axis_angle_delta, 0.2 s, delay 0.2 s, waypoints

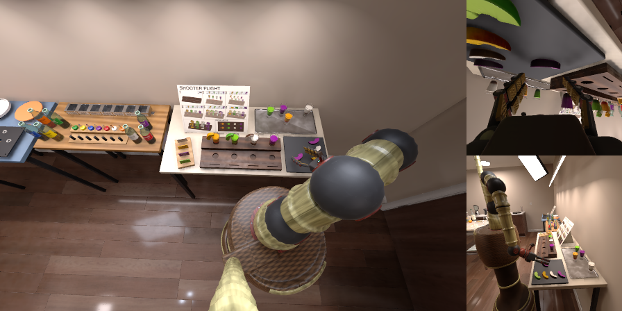R 325 -381 64, 79 7 -61, -20 97 -14, 86. Camera 31 161 1030, 41 -16 -90, -37 -93 0

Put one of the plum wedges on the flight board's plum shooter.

position: -0.1 0.1 -0.2; rotation: -0.40 0.84 0.37 0.6
